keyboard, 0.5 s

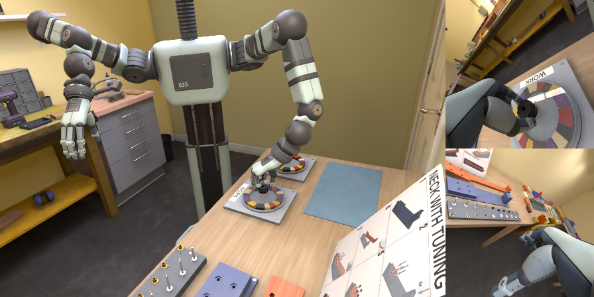R -356 254 602, 0 100 0, 1 0 -100, 81, tips 13 -10 103, 18 89 104, 3 90 105, -11 90 102. L 79 474 687, -1 100 0, 100 1 -3, 17, tips 12 -19 104, 12 -59 105, 6 -38 54, -8 -36 48. Base. Camera 526, -4 43 90, 100 9 0

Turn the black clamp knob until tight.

L> f1 q17 z3 thumb 0 6 1 index -1 -8 1
